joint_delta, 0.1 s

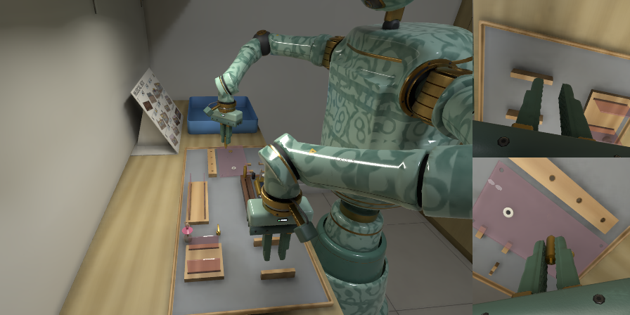R joints 101 51 -115 109 107 -80 32, 445 -252 103, 1 0 -100, 77 -64 1, 11. L joints 106 68 -116 119 110 -88 -14, 397 327 135, -1 1 -100, 100 -1 -1, 20. Torso joints 338. Base. Camera 528 703 570, -11 -86 -49, -99 11 3

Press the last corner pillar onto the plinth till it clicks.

R519466477586477506618489 L500500500500500500499500 B500500500
